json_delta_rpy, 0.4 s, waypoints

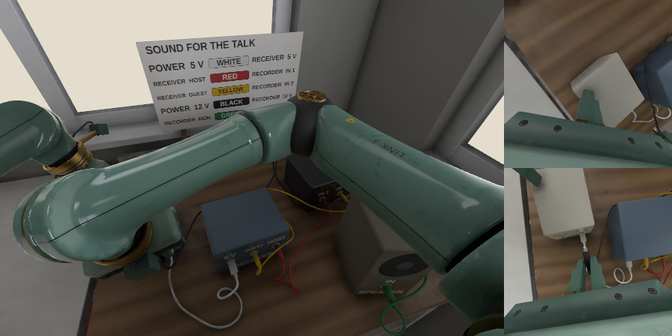R 438 1 903, 30 -15 -94, -7 -99 14, 11. L 619 51 880, -2 -31 -95, -81 -55 19, 0. Base. Head -28 41. Camera 189 -40 1269, 66 -36 -66, -48 -88 0

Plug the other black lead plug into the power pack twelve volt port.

{"right": {"position": {"x": 31.5, "y": 45.2, "z": 5.7}, "rotation": {"roll": 0.4, "pitch": 0.2, "yaw": -0.1}, "grip": 0.00}, "left": {"position": {"x": 0.6, "y": 0.1, "z": -8.2}, "rotation": {"roll": 0.1, "pitch": 0.1, "yaw": 0.0}}}
